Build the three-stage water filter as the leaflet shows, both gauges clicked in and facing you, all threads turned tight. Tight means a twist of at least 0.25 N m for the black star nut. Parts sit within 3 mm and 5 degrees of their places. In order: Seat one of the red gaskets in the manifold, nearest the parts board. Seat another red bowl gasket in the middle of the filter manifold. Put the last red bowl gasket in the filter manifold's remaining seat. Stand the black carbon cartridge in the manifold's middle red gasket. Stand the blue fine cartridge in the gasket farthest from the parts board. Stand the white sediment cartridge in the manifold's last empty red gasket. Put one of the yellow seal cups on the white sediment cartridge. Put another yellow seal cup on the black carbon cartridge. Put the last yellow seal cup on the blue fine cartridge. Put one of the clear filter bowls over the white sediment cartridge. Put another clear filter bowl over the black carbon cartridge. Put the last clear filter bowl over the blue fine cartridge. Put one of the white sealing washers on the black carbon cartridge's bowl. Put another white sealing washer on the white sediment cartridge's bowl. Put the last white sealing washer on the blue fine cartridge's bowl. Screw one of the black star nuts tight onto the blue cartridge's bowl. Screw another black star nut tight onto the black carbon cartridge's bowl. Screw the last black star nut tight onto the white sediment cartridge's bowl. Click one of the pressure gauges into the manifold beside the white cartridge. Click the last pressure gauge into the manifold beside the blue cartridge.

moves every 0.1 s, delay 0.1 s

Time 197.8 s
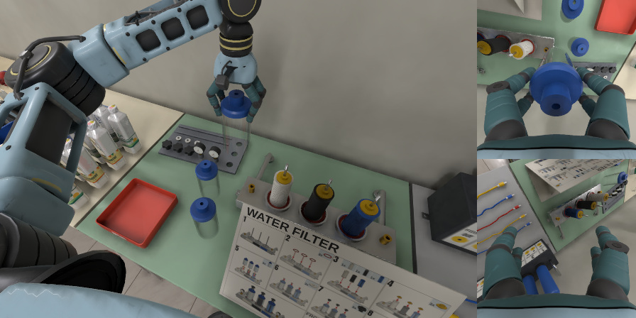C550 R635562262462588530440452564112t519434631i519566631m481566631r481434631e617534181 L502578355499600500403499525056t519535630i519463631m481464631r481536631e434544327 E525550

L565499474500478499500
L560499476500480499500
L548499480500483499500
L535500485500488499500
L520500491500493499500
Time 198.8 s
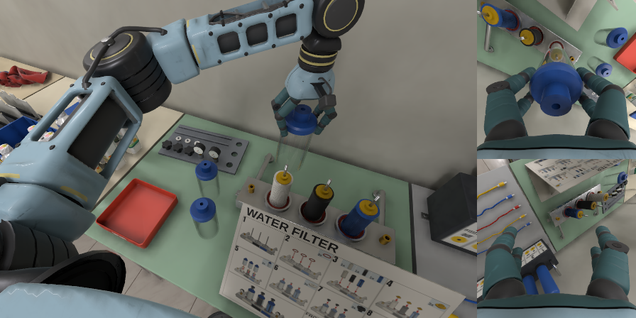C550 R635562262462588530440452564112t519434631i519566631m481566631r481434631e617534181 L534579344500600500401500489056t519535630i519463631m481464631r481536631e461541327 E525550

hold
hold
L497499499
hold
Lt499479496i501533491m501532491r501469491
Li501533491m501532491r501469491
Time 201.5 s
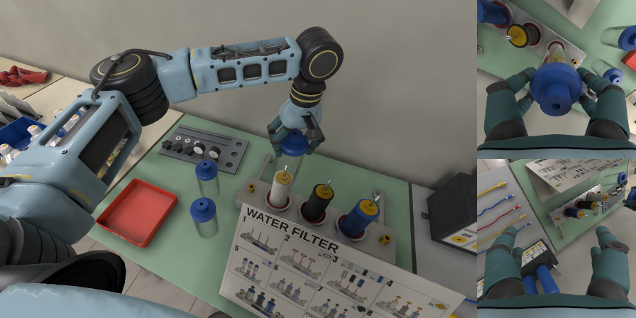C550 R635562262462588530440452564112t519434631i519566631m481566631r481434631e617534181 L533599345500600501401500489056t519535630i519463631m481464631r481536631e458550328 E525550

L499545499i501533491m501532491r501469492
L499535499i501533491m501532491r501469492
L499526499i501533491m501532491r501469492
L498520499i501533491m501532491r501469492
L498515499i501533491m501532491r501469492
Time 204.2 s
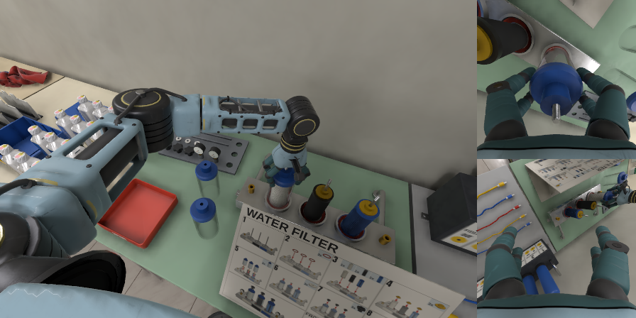C550 R635562262462588530440452564112t519434631i519566631m481566631r481434631e617534181 L533629345500600501401500489058t519536630i519462631m481463631r481537631e459563327 E525550

Lt500504500i500495500m500495500r500505500
Lt500509500i500491500m500491500r500509500
Li500493500m500493500r500507500
L498499499t500505501i500497500m500496500r500504500
Lt500501501
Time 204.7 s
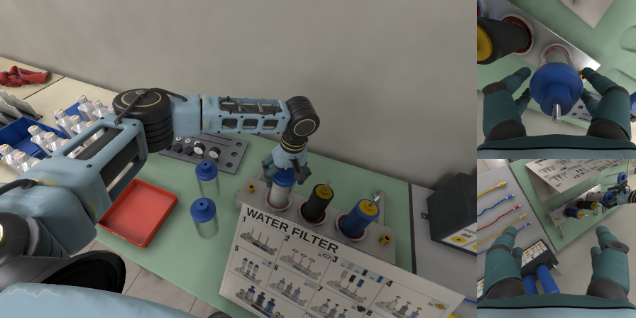C550 R635562262462588530440452564112t519434631i519566631m481566631r481434631e617534181 L533629345500600501401500489075t519545631i519454631m481455631r481545631e459563327 E525550

hold
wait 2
L499493500
L499485500
L499471499
L497460499t499504500i500497500m500496500r500504500
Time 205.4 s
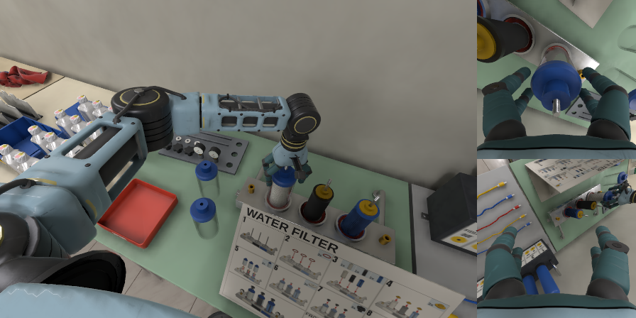C550 R635562262462588530440452564112t519434631i519566631m481566631r481434631e617534181 L533627345500600501401500489075t519545631i519454631m481455631r481545631e459562327 E525550

L493447501500502500500
L486441503500505500500i500497500e489473504
L469451507500511500500e474476504
L451467511499516500500
L436483515499521500500
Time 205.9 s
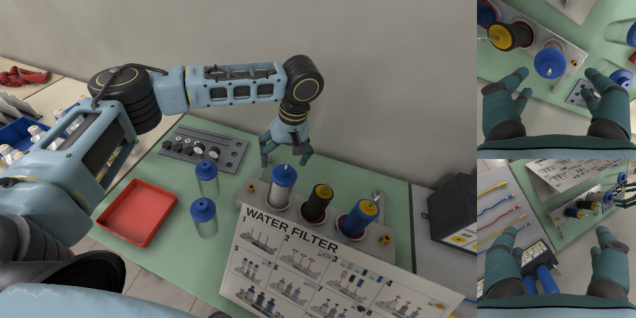C550 R635562262462588530440452564112t519434631i519566631m481566631r481434631e617534182 L528607346500600501400500496081t518549631i519452631m481451631r481548631e454554329 E525550

L428493517499523500500
L426498518500525501500
L426501517500525501500
L427504517500525501500e444499482
L429509517499524501500e447498479
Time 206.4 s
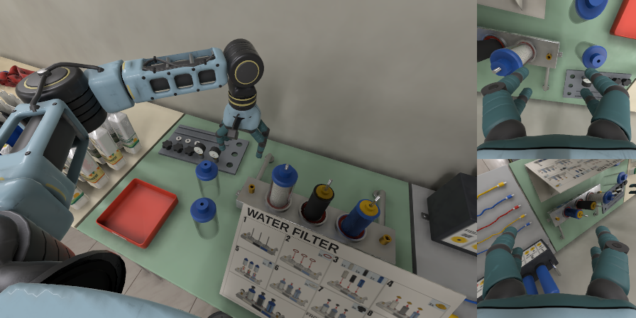C550 R635562262462588530440452564112t519434631i519566631m481566631r481434631e618534181 L500604353501600501404501528082t518549631i519451631m481451631r481549631e431553326 E525550

L434522516499522501500e456503479
L443536513500519501500
L458549509500514501500
L472553506500509501500
L485547503
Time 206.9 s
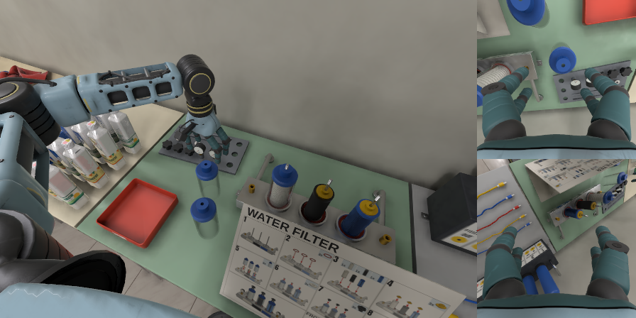C550 R635562262462588530440452564112t519434631i519566631m481566631r481434631e618534182 L478616358501600500415501553082t518549631i519451631m481451631r481549631e413555318 E525550

L492536501
L497521499
L498510499
hold
hold
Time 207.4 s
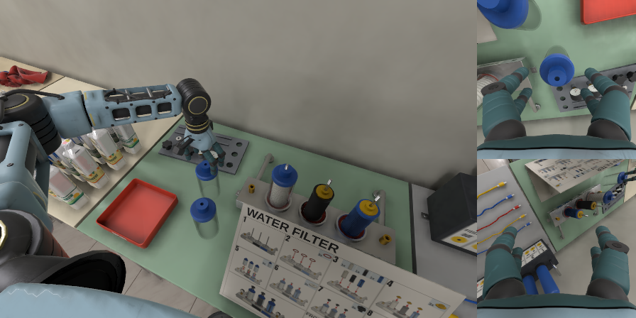C550 R635562262462588530440452564112t519434631i519566631m481566631r481434631e618534182 L475628359500600500417500555082t518549631i519451631m481451631r481549631e412559317 E525550

hold
hold
hold
hold
L500499499
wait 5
L499507501
L500514502
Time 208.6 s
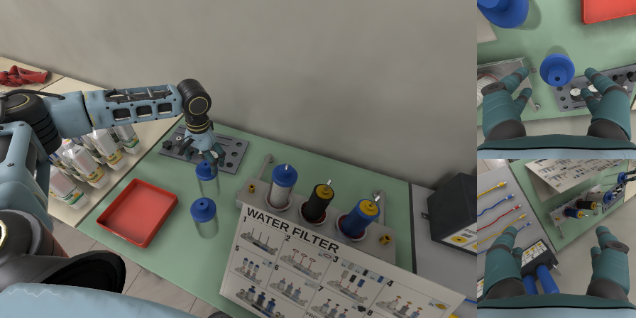C550 R635562262462588530440452564112t519434631i519566631m481566631r481434631e618534182 L475628359500600500417500555082t518549631i519451631m481451631r481549631e412559317 E525550

L500524502
L500530501
L499532500
L499529499
L499523499
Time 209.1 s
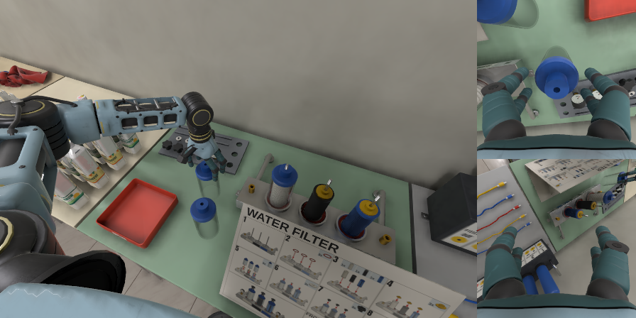C550 R635562262462588530440452564112t519434631i519566631m481566631r481434631e618534182 L475638360500600499417500555082t518549631i519451631m481451631r481549631e414562317 E525550

L499517499
L499510499
hold
hold
Lt500495500i500505500m500506500r500494500
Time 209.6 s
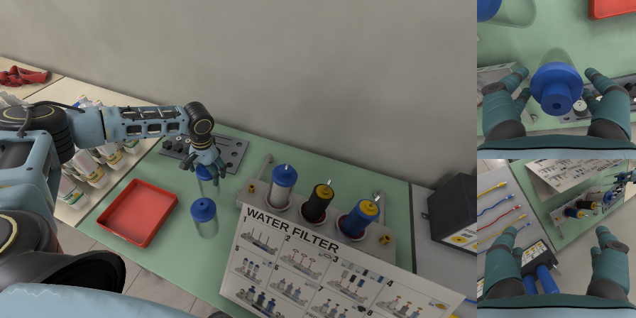C550 R635562262462588530440452564112t519434631i519566631m481566631r481434631e618534182 L475644360500600500417500555082t518549631i519451631m481451631r481549631e416564318 E525550

Lt500489500i500511500m500512500r500488500
Lt500489500i500511500m500512500r500488500
Lt500489500i500511500m500512500r500488500
Lt500489500i500512500m500511500r500489500
Lt500494499i500510499m500511499r500489499
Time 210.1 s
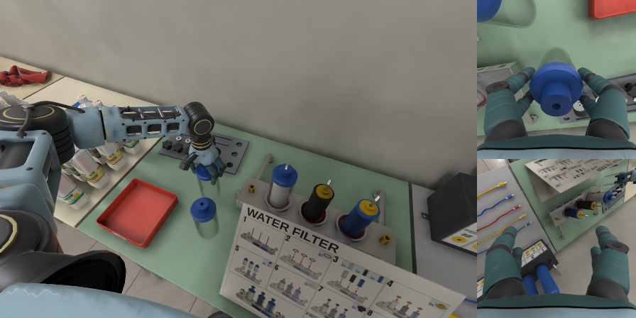C550 R635562262462588530440452564112t519434631i519566631m481566631r481434631e618534182 L475644360500600500417500555059t518537632i519462631m481462631r481537631e416564318 E525550

Lt500486497i500523495m500524495r500477495
Lt500479495i500534490m500535490r500467490
Lm500534490
hold
Li500532491r500468491
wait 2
L499493499e501494502
L499486499
L499475500
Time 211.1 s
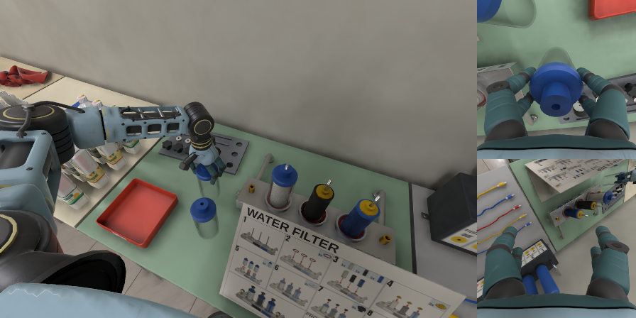C550 R635562262462588530440452564112t519434631i519566631m481566631r481434631e618534181 L475644359500600500417500555056t519536631i519464631m481464631r481535631e416564318 E525550

L499465499
L499451499
L499440499
L499432499
L499429500
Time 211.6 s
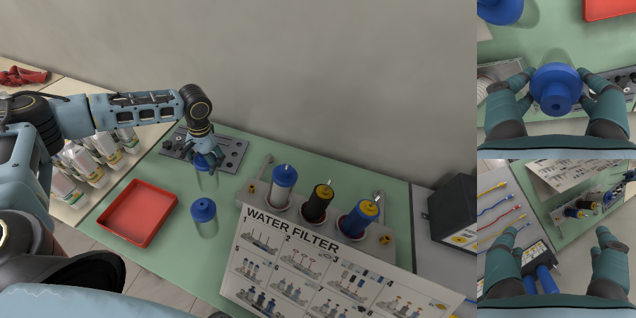C550 R635562262462588530440452564112t519434631i519566631m481566631r481434631e618534181 L475629359500600500417500555056t519536631i519464631m481464631r481535631e413559317 E525550

L500428499
L501427499
L505428497e507479504
L510429495500499500500e513478508
L521433492500497500500e520477511
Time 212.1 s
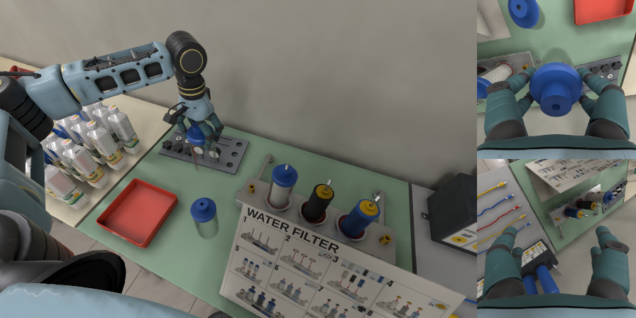C550 R635562262462588530440452564112t519434631i519566631m481566631r481434631e618534181 L476600359500600500417500555056t519536631i519464631m481464631r481535631e412551317 E525550

L531439488500495500500
L544450484500493500500
L553462481500492500500
L560475478500491500500
L564485477500491500500
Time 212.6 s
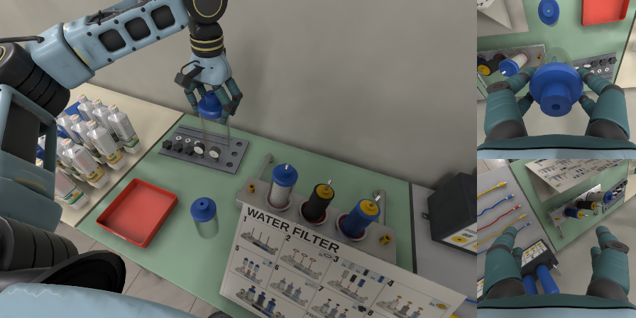C550 R635562262462588530440452564112t519434631i519566631m481566631r481434631e618534182 L489577355500600500413500549056t519536631i519464631m481464631r481535631e423543323 E525550

L566493476500490499500e555489512
L567497476500490499500e556490508
L566499476500490499500e557490504
L566499476500490499500
L566500477500490499500
